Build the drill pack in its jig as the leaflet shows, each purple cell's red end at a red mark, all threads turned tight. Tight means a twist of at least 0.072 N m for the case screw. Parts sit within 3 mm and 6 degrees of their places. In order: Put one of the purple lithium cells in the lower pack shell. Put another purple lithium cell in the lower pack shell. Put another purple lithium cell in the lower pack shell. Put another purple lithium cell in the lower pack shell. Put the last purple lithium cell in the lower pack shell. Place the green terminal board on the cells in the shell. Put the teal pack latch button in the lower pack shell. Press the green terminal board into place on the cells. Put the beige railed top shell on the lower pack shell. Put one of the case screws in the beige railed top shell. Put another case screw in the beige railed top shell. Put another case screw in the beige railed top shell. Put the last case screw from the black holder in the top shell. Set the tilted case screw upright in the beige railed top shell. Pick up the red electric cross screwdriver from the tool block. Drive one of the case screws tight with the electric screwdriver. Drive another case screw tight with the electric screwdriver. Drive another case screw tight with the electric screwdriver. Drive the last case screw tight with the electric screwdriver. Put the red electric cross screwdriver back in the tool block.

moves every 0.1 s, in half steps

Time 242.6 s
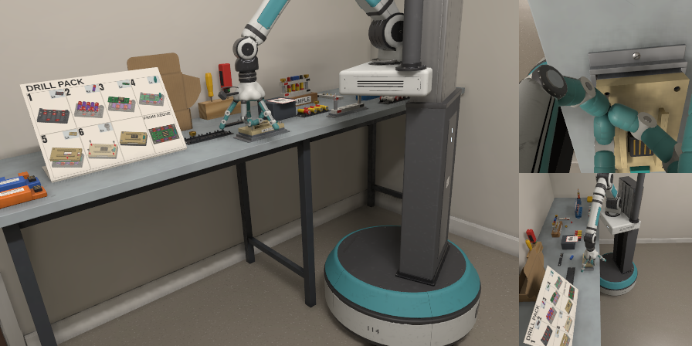C518 R492571588500600500541500591004t500491632i598468640m507508632r493507633l398467638e563437605

Rt500502499
R502502502
R502502502
hold
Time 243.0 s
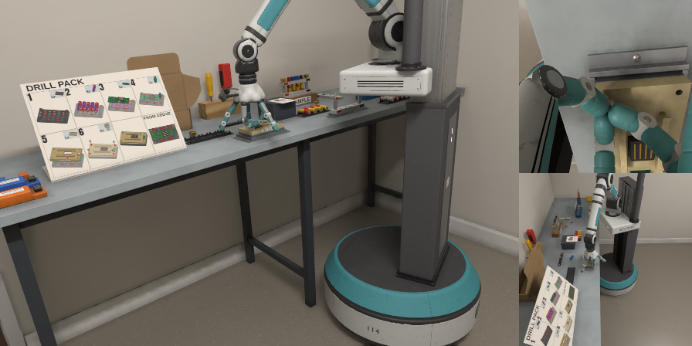C518 R492572588500600500541500591004t500491633i598468640m507508632r493507633l398467638e562437605

R502498500
hold
hold
R502500502
R502504502
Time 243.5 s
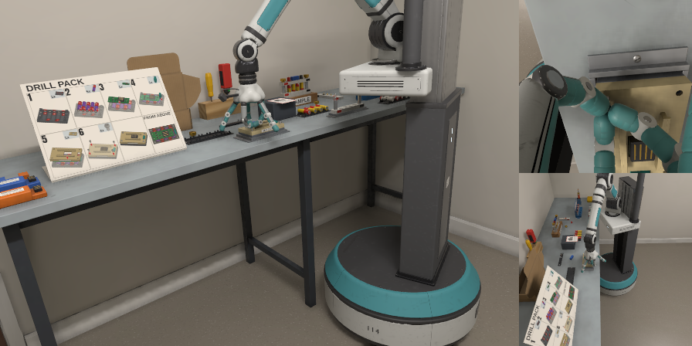C518 R492572588500600500541500591004t500491633i598468640m507508632r493507633l398467638e562438605

R502506502i501500499l497499498
R502504502
hold
hold
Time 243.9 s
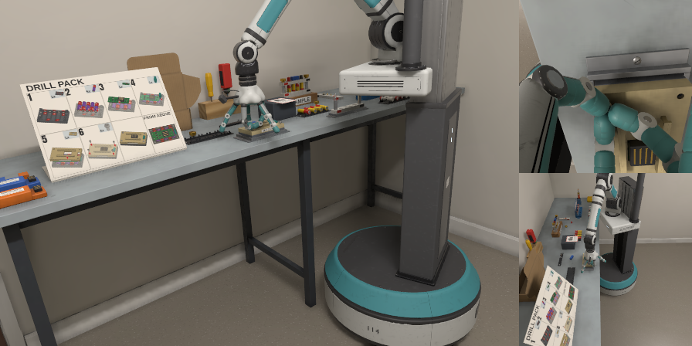C518 R492574588500600500541500591004t500491633i599468640m507508632r493507633l395466636e562438605

Rt500501499r502499499
R504496499m499500500r501500500
Rt500499500m500501500r500501500l501500501
R502494500m501501500
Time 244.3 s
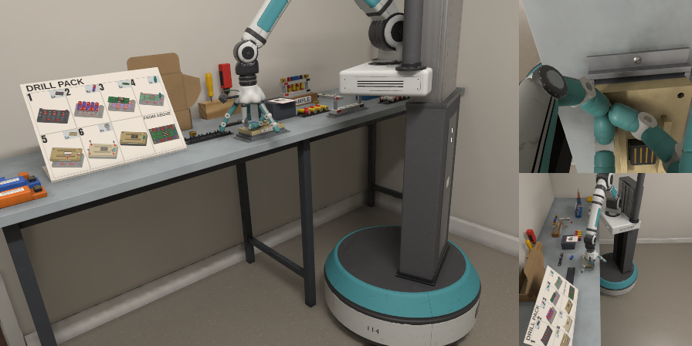C518 R492573588500600500541500591004t500491632i599468639m507508633r493508633l395466636e562438605

R502492500t500498501r499501500l501500500
R502488502t500495500i507498495m502504500r498504500l496499497
R502482502t500493500i509497494m503505500r497505500l493498494
R503472506i511496492m502505500l491497493
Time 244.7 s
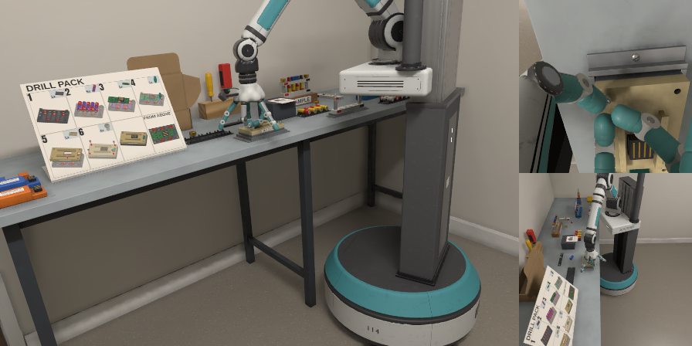C518 R492571588500600500541500591012t500486633i604467636m509511633r492511633l395466636e563437605

R499454529499500508500r498503500l493498494
R494440554497496519500i505498496l496499496
R494436562497492529500i503499497l497499497
R493442560500490536500
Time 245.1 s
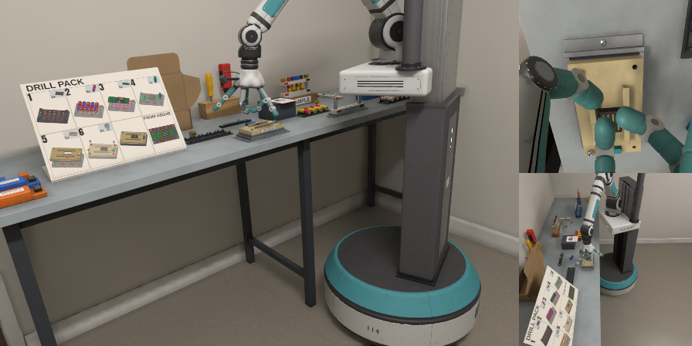C518 R490560597487599498537507592018t500483633i612464630m510514633r490513633l389464631e573429611

R494450562502490540500
R492454566506488538500i503499497
R490468577510486527500
R488482587513484516500
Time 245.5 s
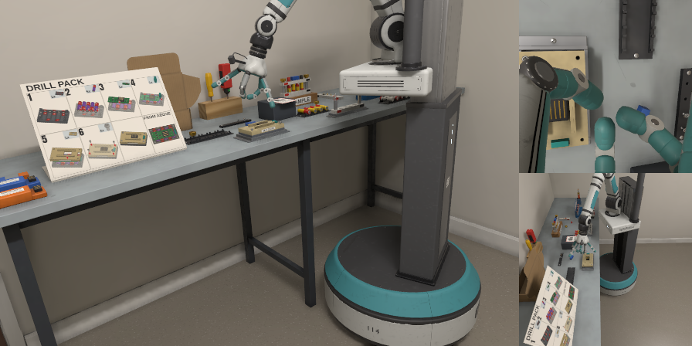C518 R486550612461592498526512596018t500483633i611464631m510514633r490513633l387464629e585423617

R485492594515484508500
R485500594516484501500
R484512592515484495500
R483526586515484490500
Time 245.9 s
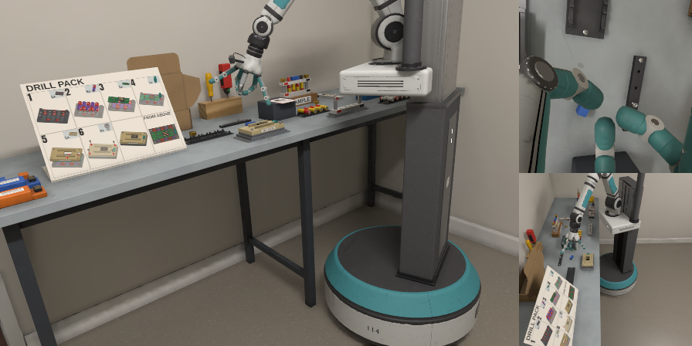C518 R482550633459591503513502599018t500483633i612464630m510514633r490513633l387464629e582424623

R487544573510482476500
R488556561504482465500
R489558555500484462500
R490558552498486462500
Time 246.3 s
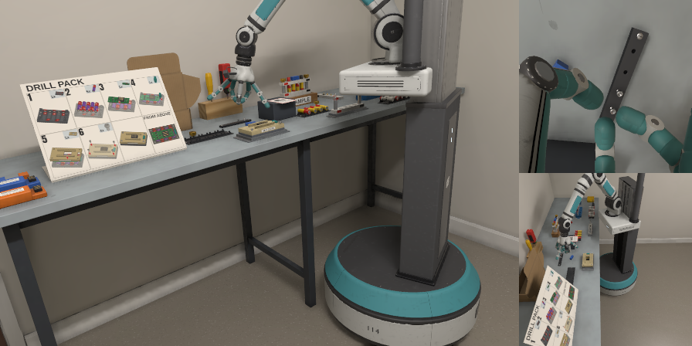C518 R479562647481598503499496600018t500483633i612464630m510514633r490513633l387464629e566434630

R491562554495488468500
R491564554494490477500
R495544533498494488500
R500518510
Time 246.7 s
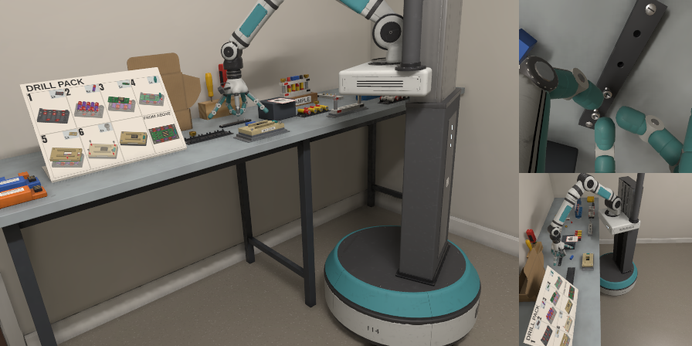C518 R477576657500600500491500600018t500483633i612464630m510514633r490513633l387464629e553448637

R504502499
hold
R502498500500500500500
hold
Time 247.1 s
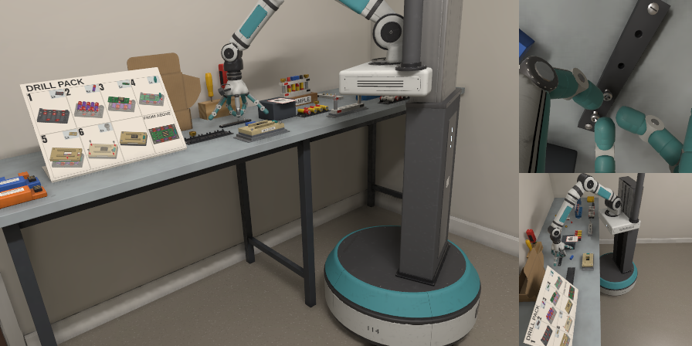C518 R477576657500600500491500600018t500483633i612464630m510514633r490513633l387464629e553448637

hold
R502508500
R502520500
R502520500
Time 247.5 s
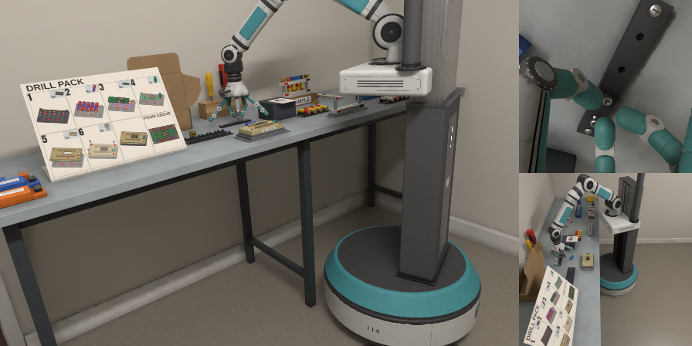C518 R477579657500600500491500600018t500483633i612464630m510514633r490513633l387464629e552449637

R500510500
R502502500
hold
hold
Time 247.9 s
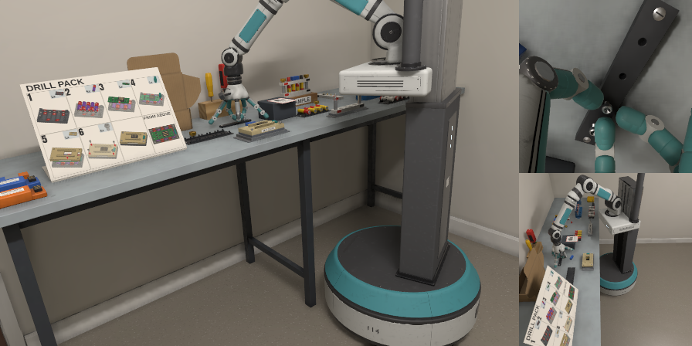C518 R477580657500600500491500600018t500483633i612464630m510514633r490513633l387464629e551450637

hold
Rt500504500i501500499m498497500r503497500
Rt500505500m497496500r504496500
Rt500505500m497496500
Rt500505500i502499498m497496500r504495500
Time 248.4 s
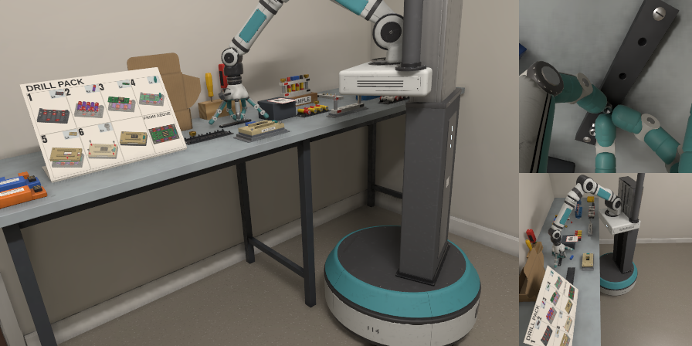C518 R477580657500600500491500600009t500488633i611464631m508511633r493510633l387464629e551450637

Rt500505500m497496500r503495500
Rt500505500m497495500r504495500
Rt500501500m496495500r504494501
Rt500502498i501500499m498498497r502498497l501500501
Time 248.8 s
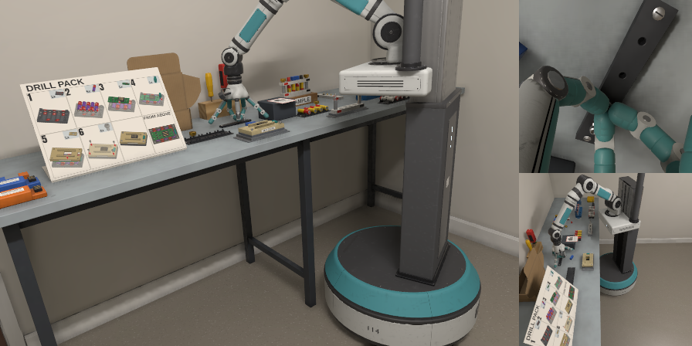C518 R477580657500600500491500600002t500490634i612464630m506508635r495506636l387464629e551450637

Rt500504495i497501502m497497495r503498495l506502505
Rt500505495i494502505
Ri494502505m498498497l506502505
Rt500504497i496501503l506502505
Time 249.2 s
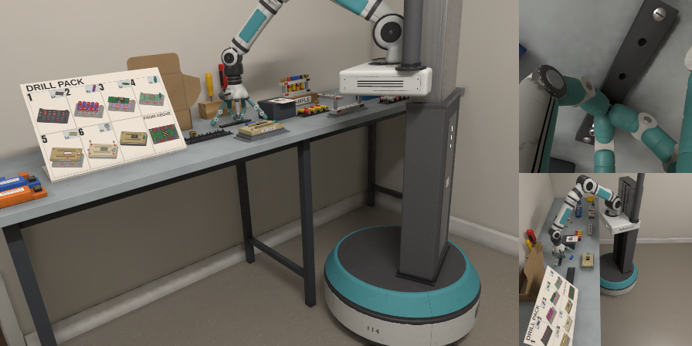C518 R477580657500600500491500600003t500491633i603467638m507509633r494507633l393465634e551450637

Rl506502505
Rl506502504
Ri501500499r503497497l506502504
R502496502l505502503
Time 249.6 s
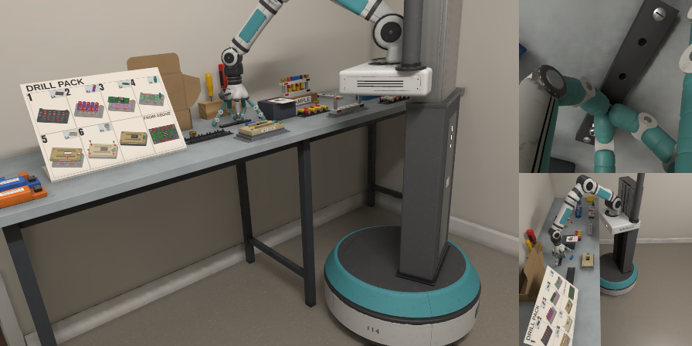C518 R477580657500600500491500600003t500491633i599468640m507509633r494507633l400468639e551450637

R502492502l506502504
R502486500
R502482500
R502480502
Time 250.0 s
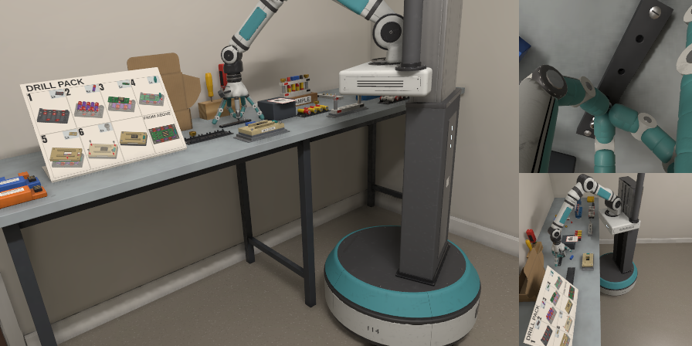C518 R477578657500600500491500600003t500491633i598468642m506508633r494506633l405469643e552449637

R502480502
R504480499
R504480499
R504466485501502506500
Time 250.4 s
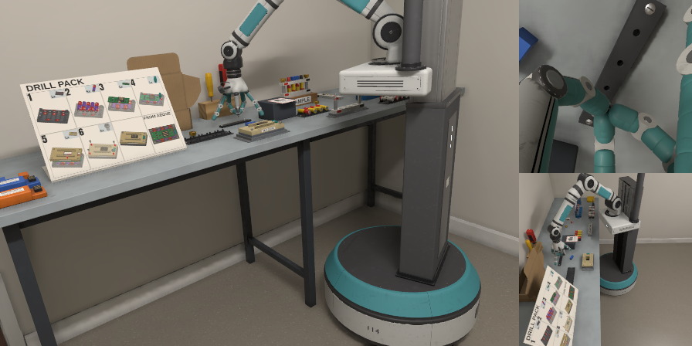C518 R477573657499600500491500600003t500491633i598468642m507508633r494506633l406470643e554447636

R507442456503508516500
R510426436504512528500
R511426431504516536500
R512442425499520531500
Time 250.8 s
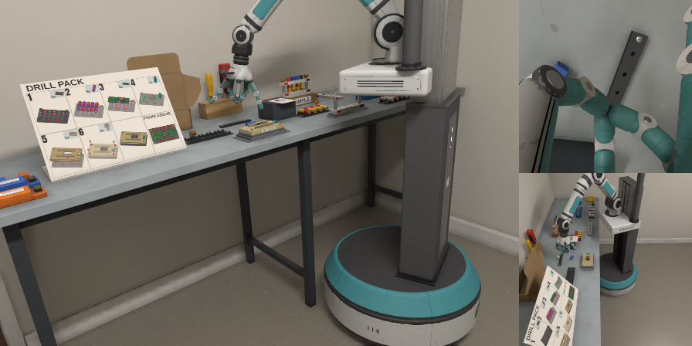C518 R478558643478597504502497600003t500491633i598469642m506508633r494506633l406470643e567433628

R510462413493522519500
R509482405491522508500t500503498i505498496r502499498l499500499
R510494401490520500500i506498496l498499498
R509508403488518488500r502498498
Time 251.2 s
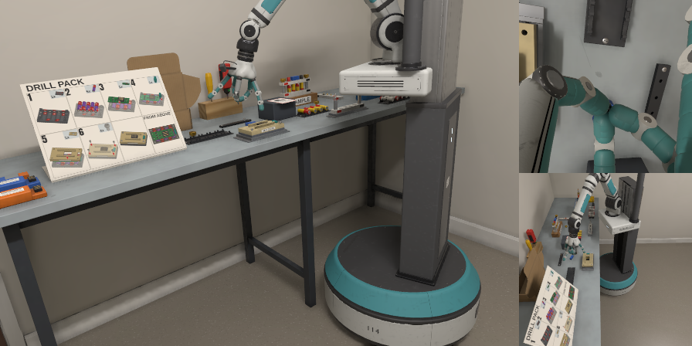C518 R480555622475597501518504598003t500491633i599468641m506508633r494506633l405469642e574428620

R508524410490518473500t500504497r503498497l499500499
R506542414495514466500i502499498l501500501
R505550416499510468500
R506542436498506478500l502500501
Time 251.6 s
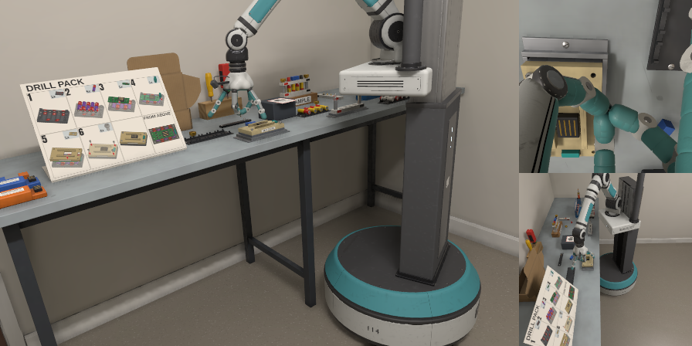C518 R482565603498600501529500596003t500491633i600468640m506508633r494506633l405469642e563436613

R505524471498502490500i501500499
R503508495i503499498
hold
hold
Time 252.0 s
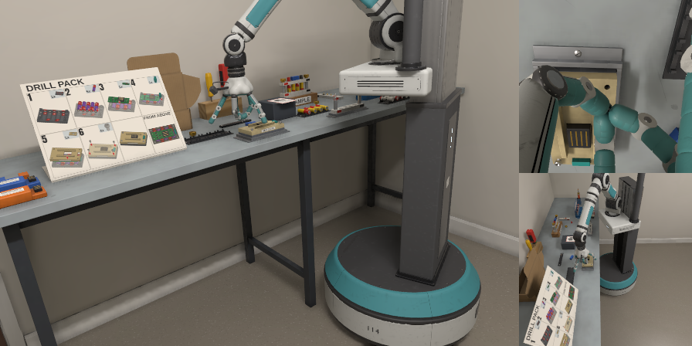C518 R482567601500600500529500596003t500491633i600467640m506508633r494506633l406469643e560439611

hold
R502506502
R500514502
R500514502
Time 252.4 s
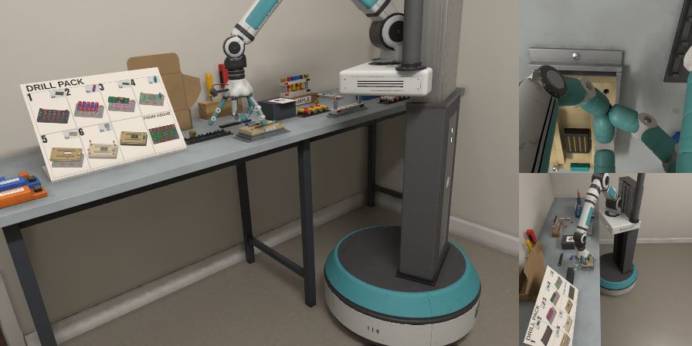C518 R482570601500600500529500596003t500491633i602467639m506508633r494506633l406469643e559440611

R500512502
R502508502
R502506502
R502504500
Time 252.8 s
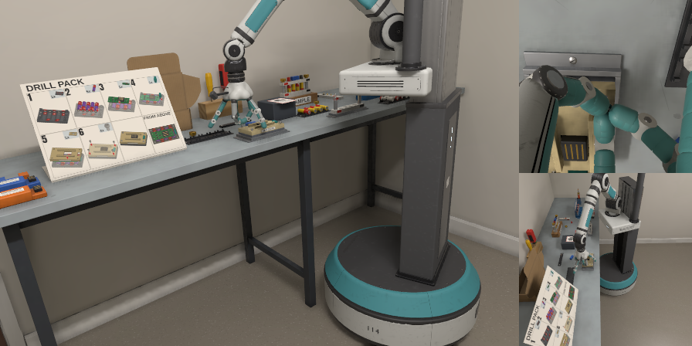C518 R482572601500600500529500596003t500491633i602467639m506508633r494506633l406469643e558441611

R502502500
hold
hold
R504500501
R504504501
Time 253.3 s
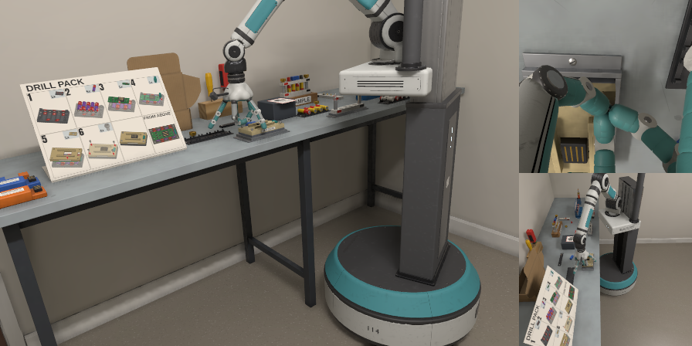C518 R482572601500600500529500596003t500491633i602467639m506508632r494506633l406469643e557441611

R504506501
R504506501
hold
hold
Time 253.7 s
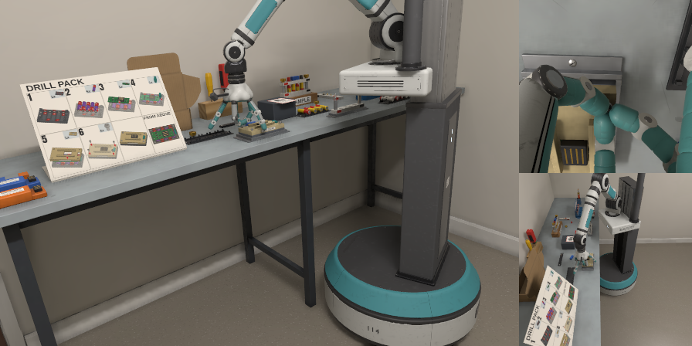C518 R482573601500600500529500596003t500491633i602467639m507509633r495506632l406469643e557441611

Rm497497497r502499499
R502502502
R505502503
hold
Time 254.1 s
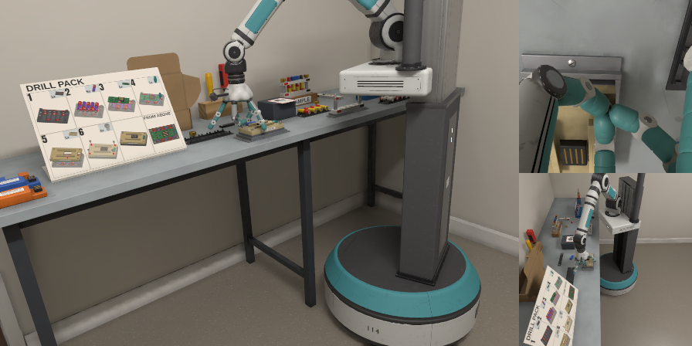C518 R482573601500600500529500596003t500491632i602467639m507509633r495506632l406469643e557441611

R507502503
hold
R506502501
hold
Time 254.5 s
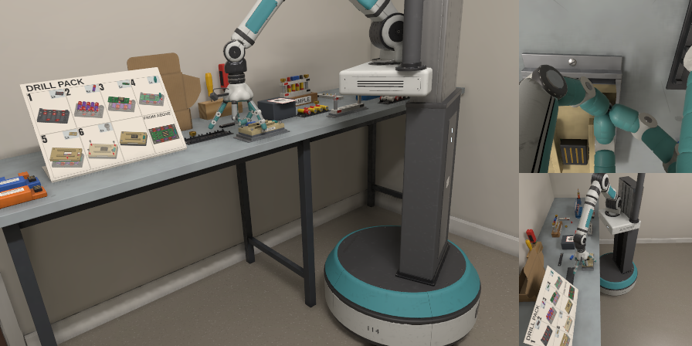C518 R482573601500600500529500596003t500491632i602467639m507509633r495506632l406469643e557441611

R506502499m497496497r501499500
R504502499
hold
R502502502
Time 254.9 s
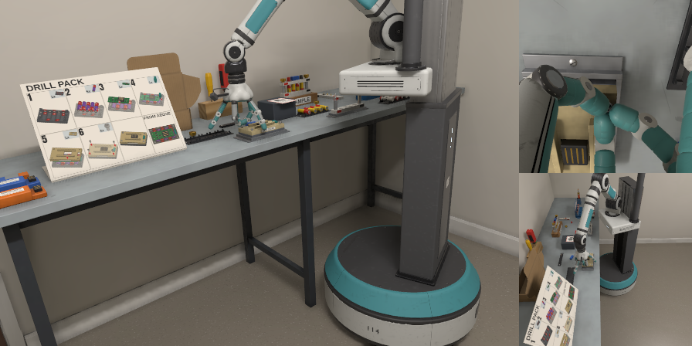C518 R482573601500600500529500596003t500491633i602467639m507509633r495506632l406469643e557441611

hold
R503502504
R505504503
hold
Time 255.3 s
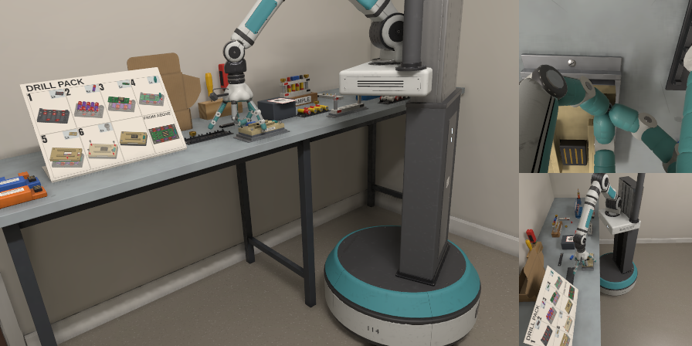C518 R482573601500600500529500596003t500491633i602467639m507508633r495506632l406469643e557441611

R506504501
Rm497496496r501500501
hold
hold
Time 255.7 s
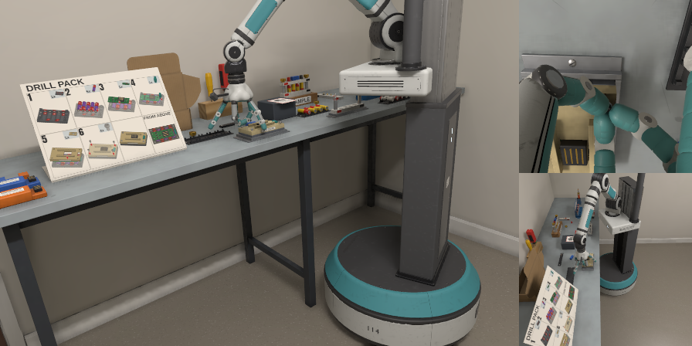C518 R482573601500600500529500596003t500491633i602467639m507508633r495506632l406469643e557441611

R504500501
R504498501
R506498501
hold
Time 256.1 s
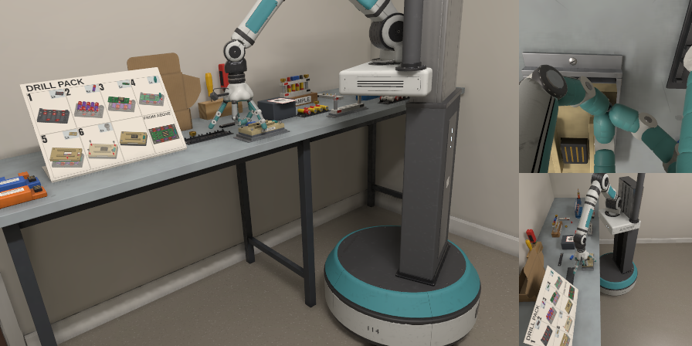C518 R482572601500600500529500596003t500491633i602467639m507508633r494506633l406469643e557441611

hold
R504500499
hold
hold
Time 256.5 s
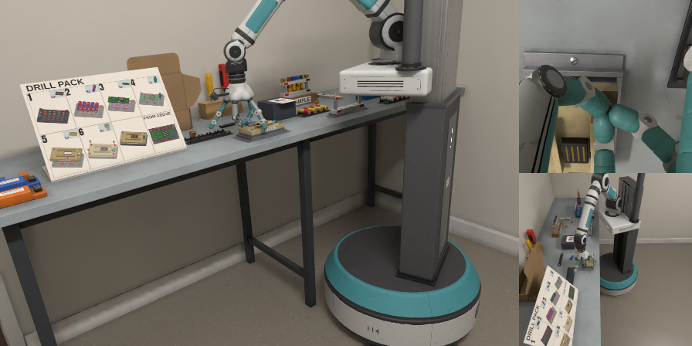C518 R482572601500600500529500596003t500491633i602467639m507508632r494506633l406469643e557441611

hold
R504502501
R504504501
R504506501
hold
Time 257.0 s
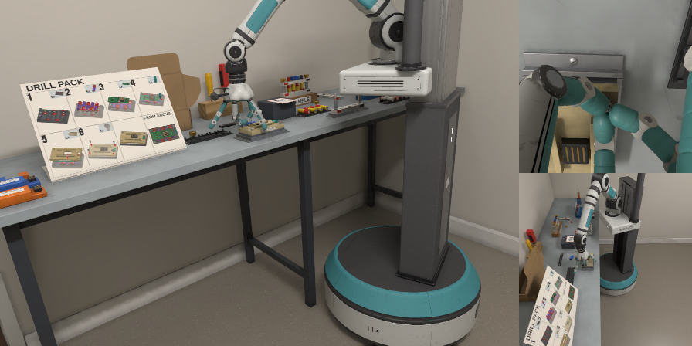C518 R482573601500600500529500596003t500491633i602467639m507508632r494506633l406469643e557441611

R504506501
hold
hold
hold
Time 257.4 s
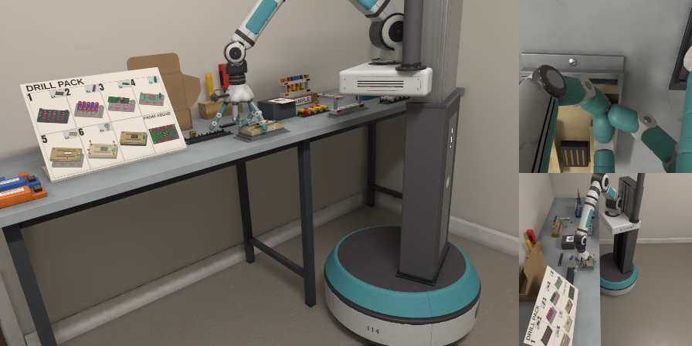C518 R482574601500600500529500596002t500490634i602467639m506507631r494506633l406469643e557442611

Rt500504497m498498498
R502496500t500501499m499499499r501500500
R502494500t500499500m500501500r500501500
Rr499501500
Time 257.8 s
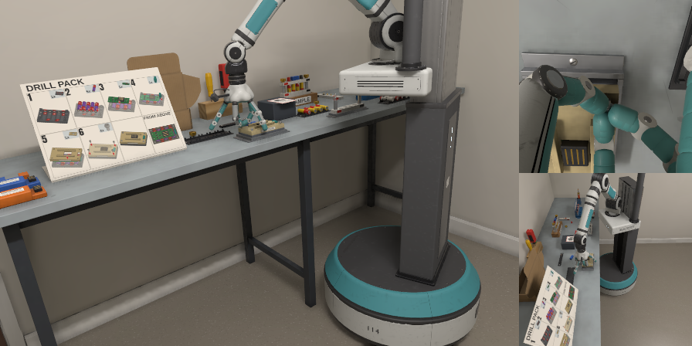C518 R482573601500600500529500596003t500490634i602467639m507508632r494506633l406469643e557441611

R502492502t500499500m501501500
R502488502t500497500i503499498m501502500r498503500l496499498
R502482500t500494500i506498495m503505501r497506500l489497493
R502476502500496500500t500494499i505498496m503506501r497507500l487496492
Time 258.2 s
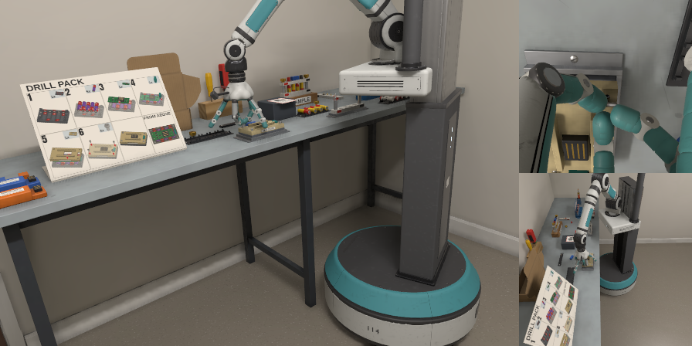C518 R482571601500600500529500596009t500487634i603466638m508510632r492508633l403468641e558440611

R504466514500468502500m502504501l488496491
R504460526501440506500i504499497l490497492
R504464528501428508500i504499496
R504472524503426508500i504499496
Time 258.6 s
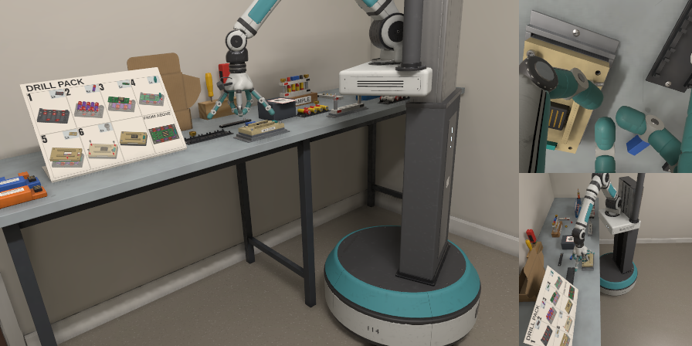C518 R482564605496600500491500600018t500483633i607465634m510514633r490513633l390464631e563436613

R504476522504426510500l498499498
R503478520506426511500
R505478519508426511500
R505480519510426511500
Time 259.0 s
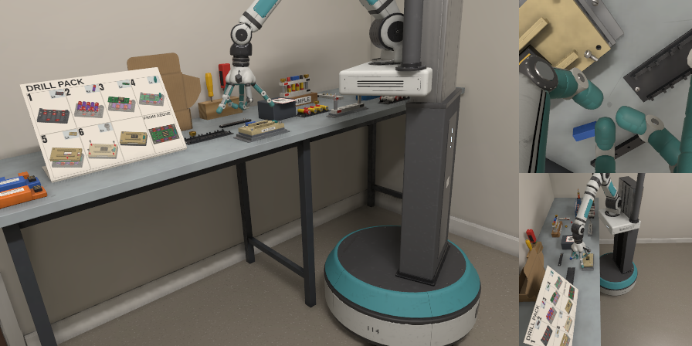C518 R482559610489599500439493579018t500483633i606465635m510514633r490514633l388463629e568432615

R503480520510426511500
R503480518512426510500
R505482515514426510500
R505482515516426512500
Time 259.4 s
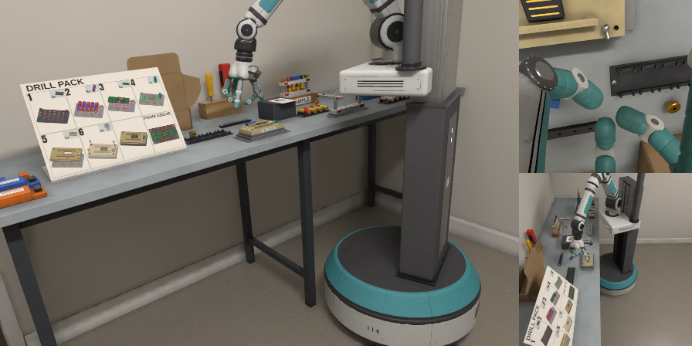C518 R482555614481598499407482532018t500483633i606465635m510514633r490514633l388463629e573429617

R505482517516428510500
R503482518518428509500
R503484518520428509500
R505486517521428507500
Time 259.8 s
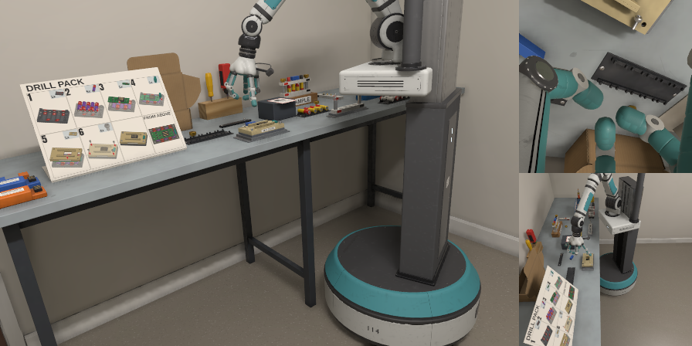C518 R482552617473596500407474476018t500483633i606465635m510514633r490514633l388463629e578426618

R503488520523428506500
R504490522523428506500
R504490522525428504500
R504492524525430502500
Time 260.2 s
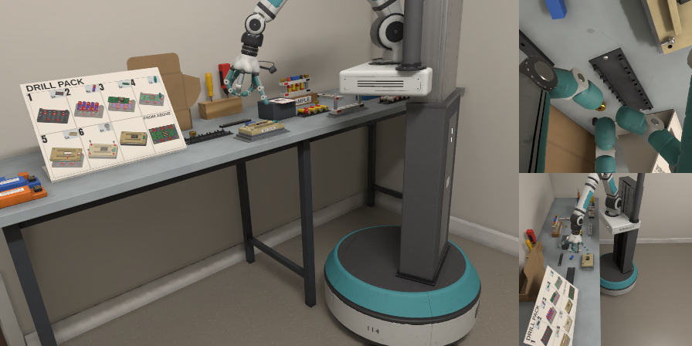C518 R482550622469595501436480426018t500483633i606465635m510514633r490514633l388463629e580425620

R504496524524430500500
R504498524526430500500
R502498526526430500500
R502498528526430498500
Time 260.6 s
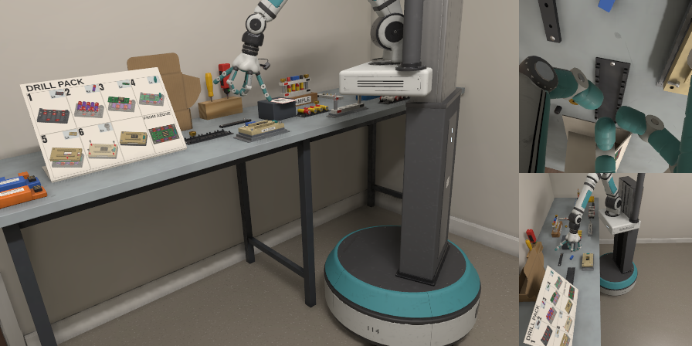C518 R482549627468595502484497401018t500483633i606465635m510514633r490514633l388463629e581425621

R502498528526430498500
R502498528526430498500
R505498530526430498500
R505498532526430496500
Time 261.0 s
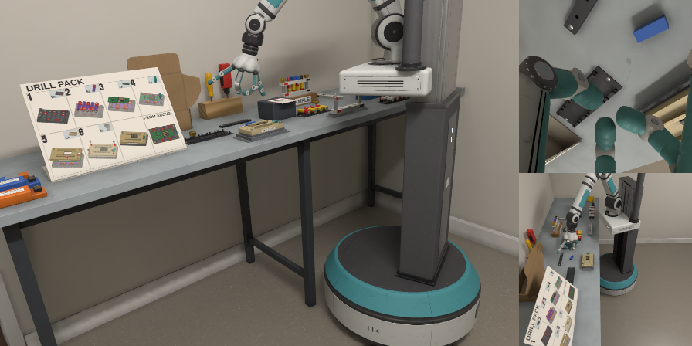C518 R482549634468595504537516409018t500483633i606465635m510514633r490514633l388463629e580425623

R504498536526432496500
R503504542524438496500
R502524552515460492500
R502546564506486485500
